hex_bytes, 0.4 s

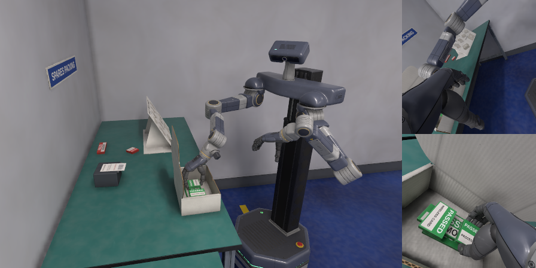R -26 685 1070, 1 100 -7, -98 0 -21, 50, tips 15 13 124, 21 78 125, 4 78 125, -12 78 122, -28 75 109. L 307 534 1090, -15 98 15, 68 21 -70, 91, tips 15 6 125, 21 -100 125, 4 -100 125, -13 -101 121, -28 -99 105. Base. Camera 1552, 0 38 93, 100 -1 0

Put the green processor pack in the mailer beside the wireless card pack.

8008008008008008005E080567283E80290181A8008AF8117FD8888037FF8688008008008008008008000D1800800800800800800800800800800800800800800800800800800
